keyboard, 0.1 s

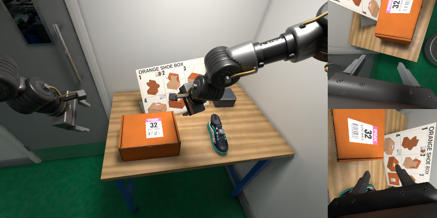R 78 445 483, -25 81 53, -34 -59 73, 70. L -294 431 400, 19 87 45, 12 44 -89, 88. Base. Camera 697, 0 70 72, 100 0 0

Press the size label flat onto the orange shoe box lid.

esc
